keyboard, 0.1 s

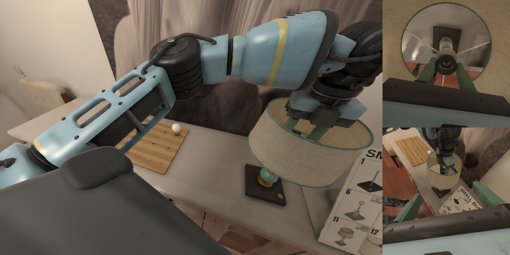R 414 37 21, -40 56 73, 71 -31 63, 110. L 280 247 242, 1 100 1, 92 0 -40, 45. Base. Head 35 41. Camera 505, 0 65 76, 100 0 0

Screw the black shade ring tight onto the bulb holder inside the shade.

L> d1 f1 x10
